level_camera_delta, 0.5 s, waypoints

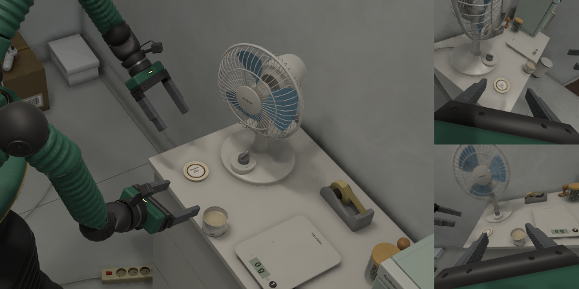R 3 1272 1074, 62 43 66, 71 4 -70, 88. L -23 1305 1376, 59 63 -50, -55 -14 -82, 92. Camera 2271, 5 71 70, 100 -7 0

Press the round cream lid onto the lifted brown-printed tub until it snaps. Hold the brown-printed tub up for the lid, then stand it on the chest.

R560599519493502500500 L556575449523500506500
